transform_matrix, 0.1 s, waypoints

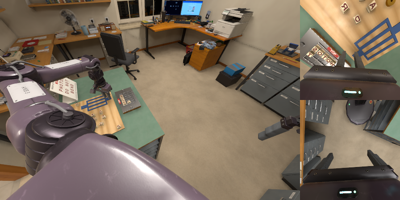R 386 -216 381, 0 0 -100, 0 100 0, 110. L 347 609 89, 1 1 -100, -32 95 0, 26. Base. Head 35 50. Camera 117 47 662, 52 37 -77, 57 -82 0
right matrix: -1.000 0.001 -0.002 0.386 0.001 1.000 -0.001 -0.216 0.002 -0.001 -1.000 0.381; gripper: 0.110
left matrix: -0.948 -0.318 0.005 0.347 -0.318 0.948 0.006 0.609 -0.007 0.004 -1.000 0.089; gripper: 0.026
base: 0.000 0.000 0.000
head: 0.612 0.873

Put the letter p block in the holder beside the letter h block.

right matrix: -1.000 0.001 -0.001 0.387 0.001 1.000 0.000 -0.218 0.001 0.000 -1.000 0.380
left matrix: -0.878 0.478 0.005 0.254 0.478 0.878 0.004 0.654 -0.002 0.006 -1.000 0.079; gripper: 0.025
base: 0.001 0.000 0.000
head: 0.598 0.873
